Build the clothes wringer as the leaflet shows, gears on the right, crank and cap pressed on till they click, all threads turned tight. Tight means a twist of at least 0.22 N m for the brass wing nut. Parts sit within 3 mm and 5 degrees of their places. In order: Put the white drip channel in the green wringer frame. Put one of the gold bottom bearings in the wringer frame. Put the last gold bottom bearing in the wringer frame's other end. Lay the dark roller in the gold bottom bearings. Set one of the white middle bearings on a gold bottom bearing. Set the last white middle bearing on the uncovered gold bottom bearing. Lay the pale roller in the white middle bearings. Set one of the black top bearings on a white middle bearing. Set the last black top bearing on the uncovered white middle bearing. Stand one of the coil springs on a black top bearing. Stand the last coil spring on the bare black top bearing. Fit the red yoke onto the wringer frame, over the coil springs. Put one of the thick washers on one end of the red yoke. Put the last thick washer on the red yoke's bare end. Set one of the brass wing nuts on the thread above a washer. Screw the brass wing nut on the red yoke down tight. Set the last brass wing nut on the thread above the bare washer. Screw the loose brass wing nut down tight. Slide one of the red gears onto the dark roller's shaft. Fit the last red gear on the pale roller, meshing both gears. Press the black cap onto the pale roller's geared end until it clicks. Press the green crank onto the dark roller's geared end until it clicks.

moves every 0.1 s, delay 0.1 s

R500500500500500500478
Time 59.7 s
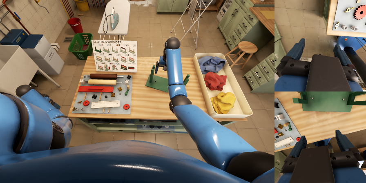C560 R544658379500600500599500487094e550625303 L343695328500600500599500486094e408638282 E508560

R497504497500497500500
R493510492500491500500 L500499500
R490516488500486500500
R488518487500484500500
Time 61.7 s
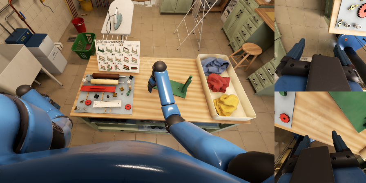C560 R529681361500600500584500554072e545639284 L342694329499600500599501486094e408638283 E508560

B509529558
B510531564
B511532566
B510530562
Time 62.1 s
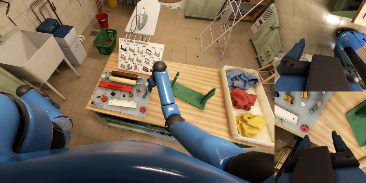C560 R530682361500600500584500554072e549639281 L344696328500600500599500487094e412638282 E508560

B508525553
B506519541
B504512526
R503500499 B502505510
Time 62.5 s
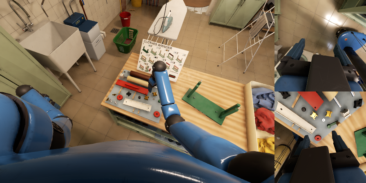C560 R531681361501600500584499554072e548639283 L344696328501600500599499486094e411638282 E508560

hold
hold
hold
hold
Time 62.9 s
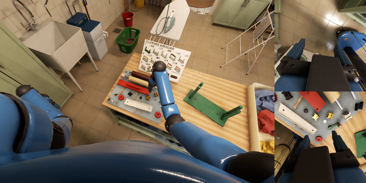C560 R530682361500600500584500554072e545639284 L343695328500600500599500486094e407638282 E508560

hold
hold
hold
hold
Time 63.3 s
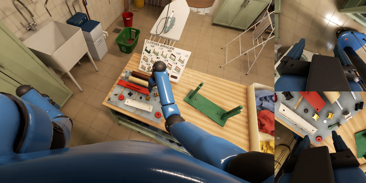C560 R530682361500600500584500554072e546639284 L344696328500600500599500486094e409638282 E508560

hold
E490499
E464496
E432493
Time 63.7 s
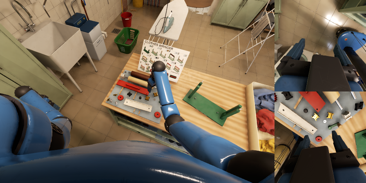C560 R527682362500600500583500556072e544639285 L341695325500600500599500489094e407638279 E507560

E406491
E398490
E409491
E439494
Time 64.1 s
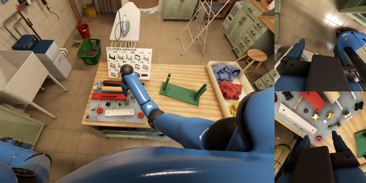C558 R476682362500600500556500583072e521640298 L319696257500600500596500527094e397638240 E484558

hold
hold
hold
hold
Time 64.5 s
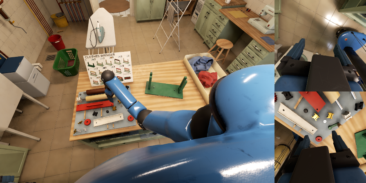C557 R456683357500600500542500591072e511640300 L317696228500600500591500542094e397639224 E475557

hold
hold
R500506494500494500500
R499513487500489500500
R498517483500486500500
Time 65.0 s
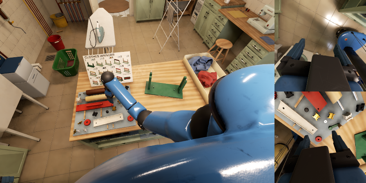C557 R456685355500600500536500593072e511640299 L317696228500600500591500542094e397639224 E475557

R498519482500484500500
R498518483500485500500
R499515485500487500500
R499511490500490500500
